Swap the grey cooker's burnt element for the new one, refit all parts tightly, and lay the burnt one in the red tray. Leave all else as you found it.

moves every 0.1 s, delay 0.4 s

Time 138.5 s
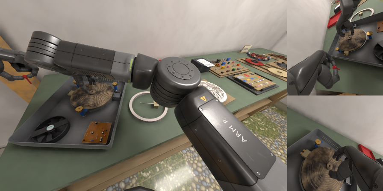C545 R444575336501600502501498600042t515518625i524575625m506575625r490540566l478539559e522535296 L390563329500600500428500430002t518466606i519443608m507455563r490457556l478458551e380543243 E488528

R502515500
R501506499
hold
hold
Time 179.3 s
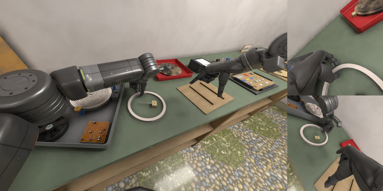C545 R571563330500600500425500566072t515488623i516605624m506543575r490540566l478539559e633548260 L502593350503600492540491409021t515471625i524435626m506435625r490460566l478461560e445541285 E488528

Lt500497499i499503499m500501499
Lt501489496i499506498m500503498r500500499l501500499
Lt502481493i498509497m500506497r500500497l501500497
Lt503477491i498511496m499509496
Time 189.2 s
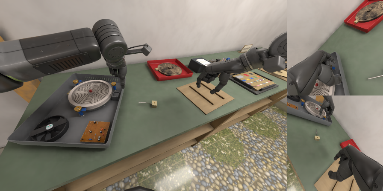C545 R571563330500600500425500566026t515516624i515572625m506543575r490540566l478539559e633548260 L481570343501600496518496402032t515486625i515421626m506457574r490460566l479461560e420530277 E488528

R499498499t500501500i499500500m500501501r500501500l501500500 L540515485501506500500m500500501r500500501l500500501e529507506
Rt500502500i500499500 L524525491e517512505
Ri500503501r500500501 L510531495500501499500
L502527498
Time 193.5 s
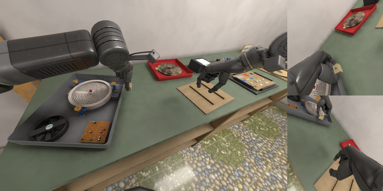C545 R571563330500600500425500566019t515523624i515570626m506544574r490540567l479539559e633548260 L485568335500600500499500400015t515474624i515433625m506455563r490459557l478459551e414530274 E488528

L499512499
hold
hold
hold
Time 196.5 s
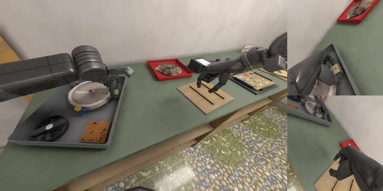C545 R571563330500600500425500566019t515523624i515570626m506544574r490540567l479539559e633548260 L472582336500600500498500400025t514481624i515426625m506455568r490460560l478460554e403538270 E488528

R431498498500502500500 L456478512
R427498498500502500500 L441489516e476501481
R428500498500503500500 L438496517m500500501
R429499498 L437498517
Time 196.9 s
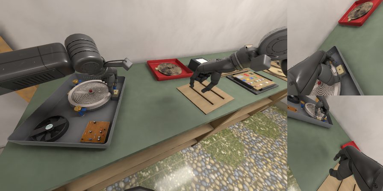C545 R561563329500600500425500566019t515523624i515570626m506544574r490540567l479539559e631548264 L470574337500600500498500400025t514481624i515425625m507456573r490460565l479461559e403536269 E488528

R429499498501502500500e452486541 L437499517
R428499498501503500500e447485538 L436499517
R430499498e445486533 L439501517
R442500498500502501500 L454507512
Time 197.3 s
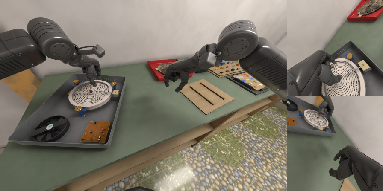C545 R532563329500600500428500569019t515523624i515570626m506544574r490540567l479539559e619544281 L448570343500600499498500400025t514481624i515425625m507457574r490460566l479461559e395536262 E488528

R457503498 L471513507
R478503499 L487511503
R493501499
hold
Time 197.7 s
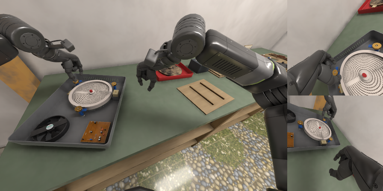C545 R504563328501600500429500571019t515523624i515570626m506544574r490540567l479539559e598538296 L423571350500600500498500400025t514481624i515425625m507457574r490460566l479461559e389539257 E488528

hold
hold
hold
hold
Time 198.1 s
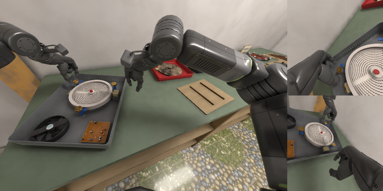C545 R495564328500600500430500572019t515523624i515570626m506544574r490540567l479539559e588537301 L417575352500600500498500400025t514481624i515425625m507457574r490460566l479461559e388542256 E488528

R502499499 L502498500
R503499499
hold
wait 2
L501509498t500495500i500505500
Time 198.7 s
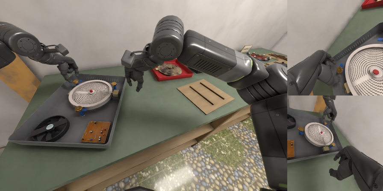C545 R496564328500600500430500572019t515523624i515570626m506544574r490540567l479539559e589537301 L417574352500600500498500400025t514481624i515425625m507457574r490460566l479461559e388542256 E488528

L501518497t501496500i501505500m500500499
L500516497t500498500i500502500m499500500
L500506499501501500500t500498500i500503500
L502500499501512500500t501492498i501509498m500500498r500500498l500499499
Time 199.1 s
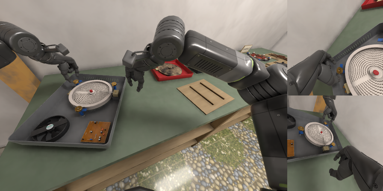C545 R496564328500600500430500572019t515523624i515570626m506544574r490540567l479539559e589537301 L418574352500600500498500400025t514481624i515425625m507457574r490460566l479461559e388542256 E488528

L503500498500524500500t500498500i500503500m501500500r500501500l501500500e500504500
L502499498500530500500t500501500i500498500m500500501r500500501
L502498498500531500500r500500501l500500501
L502499497500532500500
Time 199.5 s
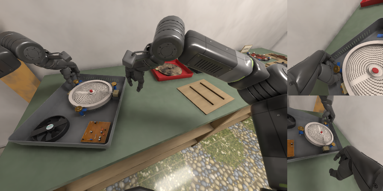C545 R496564328500600500430500572019t515523624i515570626m506544574r490540567l479539559e589537301 L418580352500600500496500400018t515477624i515430625m506457574r490460566l479461559e387545255 E488528

L502499497500532500500
L502497497500532500500
L501496496500531500500
L500497496500531500500
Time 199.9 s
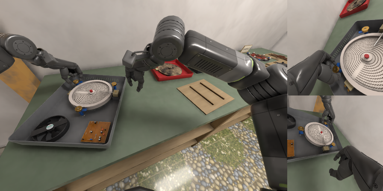C545 R496564328500600500430500572019t515523624i515570626m506544574r490540567l479539559e589537301 L419580351500600500456500410017t515476624i516431625m506457574r490460566l479461560e387547256 E488528

L500498495501532501500
L499499495505532502500
L499499495508530503500
L499499496506519503500
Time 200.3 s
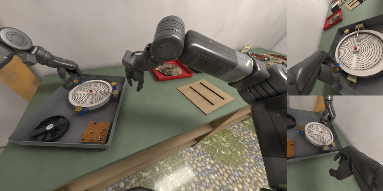C545 R496564328500600500430500572019t515523624i515570626m506544574r490540567l479539559e589537301 L419580350500600500426500433018t515476624i516430625m506457574r490460566l478461560e392549261 E488528

L500499498502505501500
L500498504496481499500i499500500e495499496
L500499509493461497500e485499489
L500498508494450497500e475499478
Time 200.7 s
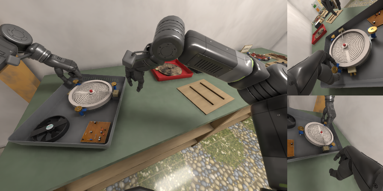C545 R496564328500600500430500572019t515523624i515570626m506544574r490540567l479539559e589537300 L418580349499600506404501471018t515476624i516430625m506457574r490460566l478461560e400548268 E488528

R500498499 L500498503498448499500
L500498499500448500500
L501499499501450500500
L501499499501450499500
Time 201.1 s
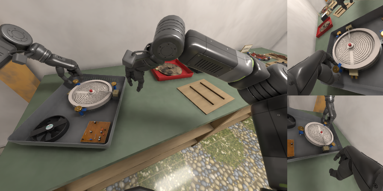C545 R496564328500600500430500572019t515523624i515570626m506544574r490540567l479539559e589537300 L418579350499600502412500453018t515476624i515430625m506457574r490460566l478461560e397548266 E488528

L502499500501450500500e501485499
L501498500501449500500
L501498500500450500500
L501498499501464500500
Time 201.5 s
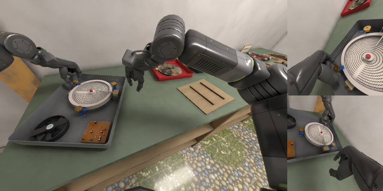C545 R496564328500600500430500572019t515523624i515570626m506544574r490540567l479539559e589537301 L418579351499600500471499404018t515476624i515430625m506457574r490460566l478461560e388546256 E488528

L501498499500483500500
L500498499
hold
hold
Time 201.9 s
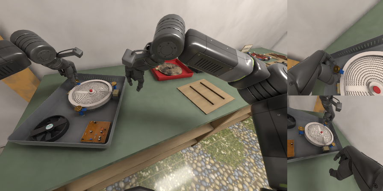C545 R496564328500600500430500572019t515523624i515570626m506544574r490540567l479539559e589537301 L418579351500600500538500408018t515476624i515430625m506457574r490460566l478461560e389540257 E488528

Lt500497500i500504500
Lt500496500
Li500504500
Lt500497500i500505500
Lt500497500
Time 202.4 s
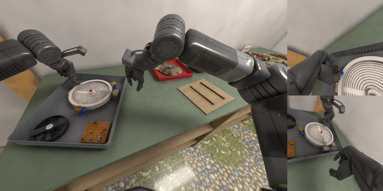C545 R496564328500600500430500572019t515523624i515570626m506544574r490540567l479539559e589537301 L418579351500600500545500411018t515476624i515430625m506457574r490460566l478461560e391539259 E488528

Li500505500
Lt500499500i500503499
Lt500493498i501509497m500500498r500500498l500500498
Lt501486496i502514495m500500497r500500497l501500497
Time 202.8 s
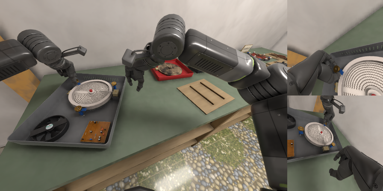C545 R496564328500600500430500572019t515523624i515570626m506544574r490540567l479539559e589537301 L418579351500600500545500411012t515472624i515435625m506457574r490460566l478461560e391539259 E488528

Lt502484495i503516495m500500497r500500497
Lt502484495m500500497r500500497l501499497
Lm500500497r500500497
L500498499500506500500t501485496i502516495m500500497r500500497l500500498
L501499499500521500500m500500497r500500497l500500498e492502491
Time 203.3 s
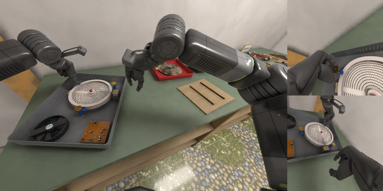C545 R496564328500600500430500572019t515523624i515570626m506544574r490540567l479539559e589537300 L418579351500600500545500411009t515471624i515438625m506457572r490460564l479461558e391539259 E488528

L501499499500535500500
L500499498500541500500t501484495m500500497r500499497l500499498
L500499499500542500500
L501499499500542500500m500500497l500499498
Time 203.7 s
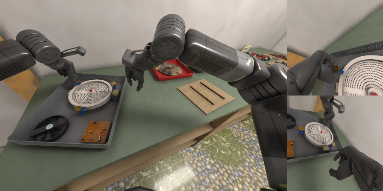C545 R496564328500600500430500572019t515523624i515570626m506544574r490540567l479539559e589537300 L418579351500600500540500408008t516470624i516438625m506456569r490460560l479460555e391540259 E488528

L500499499500542499500
L500499499500542500500m500499498r500499499
L501499499501543500500
L501499499501543500500
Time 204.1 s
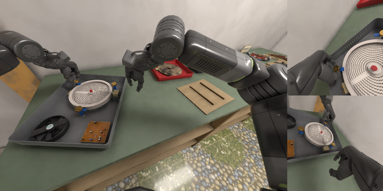C545 R496564328500600500430500572019t515523624i515570626m506544574r490540567l479539559e589537301 L418579352499600499485499401008t516470624i515437625m506456565r490459557l479459553e387543255 E488528

L501499498502542501500i503516494r499498499l500499499
L502499497507542504500e527494525
L502499496512543506500
L501499495518543505500
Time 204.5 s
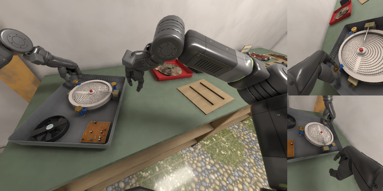C545 R496564328500600500430500572019t515523624i515570626m506544574r490540567l479539559e589537301 L418579352500600500433500426009t516470624i515437625m506455563r490458556l478459551e390548259 E488528

L500499495517536503500t498485495
L500499496511521502500
hold
hold
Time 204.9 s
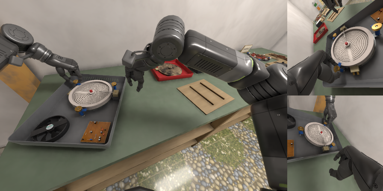C545 R496564328500600500430500572019t515523624i515570626m506544574r490540567l479539559e589537301 L418580351498599512403501476009t517470624i516438625m506455563r490457556l478458551e400547268 E488528

Lt496487496i502514495
Lt498495499i501506499
Lt500501500i500499500
Li500499500
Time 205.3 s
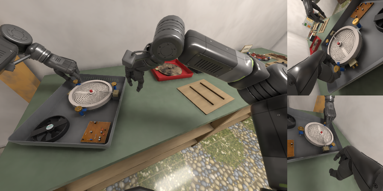C545 R496564328500600500430500572019t515523624i515570626m506544574r490540567l479539559e589537300 L418579351500597525400500502009t519470624i515437625m506455563r490457556l478458551e401548269 E488528

Lt500502500i500499500
Lt499502500i500498500
Lt499504500i500495500m500500501
Lt498506500i500494500m500501505r500501502l500501501
Lt498504500i500494500m500500506r500502506l500501504
Lt497502500i500495500m500500506r500502504l500502504
L501498498i500498500m500500506r500501506l501502506
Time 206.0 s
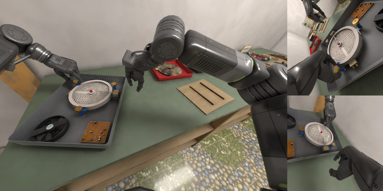C545 R496564328500600500430500572019t515523624i515570626m506544574r490540567l479539559e589537301 L418579351500597525400500502012t519472624i515435625m506455563r490457556l478458551e401548269 E488528

L502486495499501500500t499501500i500501500r500501505
L505471490499502500500m500500503r500501505l501501504
L515470473496507501500i500501500r500500502
L525482454493511502500m500500501r500500501e479499483
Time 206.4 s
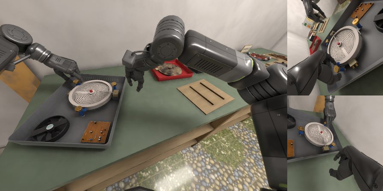C545 R496564328500600500430500572019t515523624i515570626m506544574r490540567l479539559e589537301 L418579351500597525400500502020t517477624i515428625m506456568r490459559l478459553e401548269 E488528

L531494441490514502500e475505479
L532498438489515502500e479506481
L533500437489516502500e485507486
L533501438489516502500e488507488
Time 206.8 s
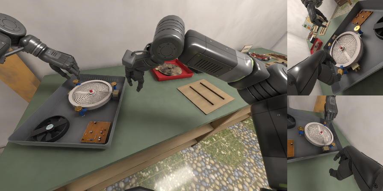C545 R496564328500600500430500572019t515523624i515570626m506544574r490540567l479539559e589537300 L420571347501597523400500506021t515478624i515428625m506456574r490460566l479461559e399545267 E488528

L526506450491513501500
L518515466493509500500
L510514482496504500500
hold
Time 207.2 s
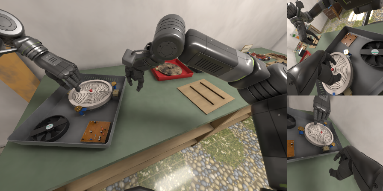C545 R496564328500600500430500572019t515523624i515570626m506544574r490540567l479539559e589537301 L433570322500600510404498526021t515478624i515428625m506456574r490460566l479461559e390547259 E488528

hold
hold
hold
L501510499500496500500
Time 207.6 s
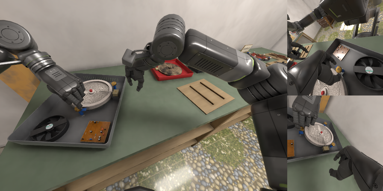C545 R496564328500600500430500572019t515523624i515570626m506544574r490540567l479539559e589537301 L441573308500600501408500539021t515478624i515428625m506456574r490460566l479461559e387550256 E488528

L501518499500493500500t500496500i500505499
L501515498t500499500i500502500
L501505499500495500500t500497500i500504500
L502499500500485500500t500491498i501509498m500500498r500500498l500499498
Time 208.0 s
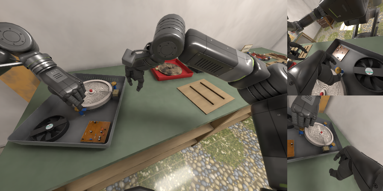C545 R496564328500600500430500572019t515523624i515570626m506544574r490540567l479539559e589537301 L441574307500600500408500538021t515478624i515428625m506456574r490460566l479461559e387550256 E488528

L502499500500472500500t500499500i500502500m500500501r501500500l501500500e486498480
L501499500500464500500t499503501i499497501m500500501r500500501l500500501
L501498500501462500500
L502498501501462500500
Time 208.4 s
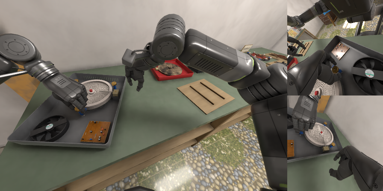C545 R496564328500600500430500572019t515523624i515570626m506544574r490540567l479539559e589537301 L442580307500600500404500530017t516475624i515431625m506456574r490460566l479461559e385553254 E488528

L502498501500462499500i500499500
L501498501500462499500e490492480
L500497500500462500500
L500497500500462500500
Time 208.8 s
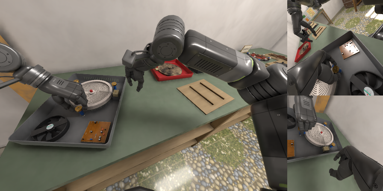C545 R496564328500600500430500572019t515523624i515570626m506544574r490540567l479539559e589537301 L442580308499600500402499481017t515476624i515431626m506457574r490460566l478461560e379553245 E488528

L500498500501465500500
L500499500501477500500
L501499500500490500500
L501499499
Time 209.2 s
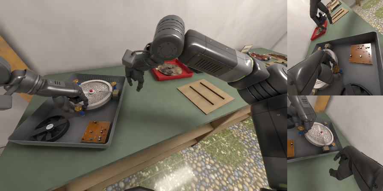C545 R496564328500600500430500572019t515523624i515570626m506544574r490540567l479539559e589537301 L442580308500600500421500439018t515477625i515430626m506456574r490460566l478461560e375550236 E488528

hold
hold
hold
Lt500494500i500506500
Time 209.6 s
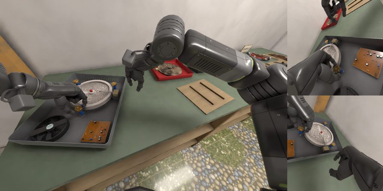C545 R496564328500600500430500572019t515523624i515570626m506544574r490540567l479539559e589537301 L442579309500600500446500416018t515477625i515431626m506456574r490460566l478461560e374548234 E488528

hold
Lt500494500i500507500
Lt500495500i500507500
Lt501496499i501505499
Lt501490497i502511496m500500498r500500498l501500498
Lt502484495i503516494m500500497r500500497
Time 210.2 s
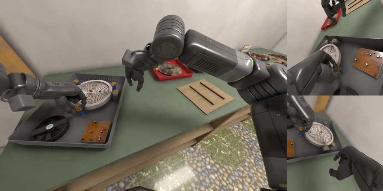C545 R496564328500600500430500572019t515523624i515570626m506544574r490540567l479539559e589537301 L442579308500600500446500416012t515472625i515435626m506456574r490460566l478461560e374548234 E488528

Lt502483495i503517494m500500497r500500497l501499497
Lt501482494i503518494m500500497r500500497
Lm500500497r500500497l501500498
L501498499500509500500m500500497r500500497l500500498
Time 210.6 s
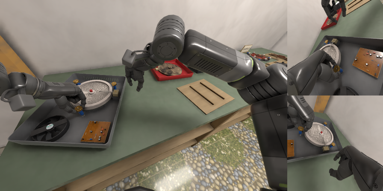C545 R496564328500600500430500572019t515523624i515570626m506544574r490540567l479539559e589537301 L442579308500600500446500416009t515471625i515437626m506456573r490460565l479461559e374548234 E488528

L501499499500524500500m500500497r500500497l500500498
L501499499500535500500
L501498499500540500500t502483495m500500497r500499497l500499498e506505514
L501498499500541500500
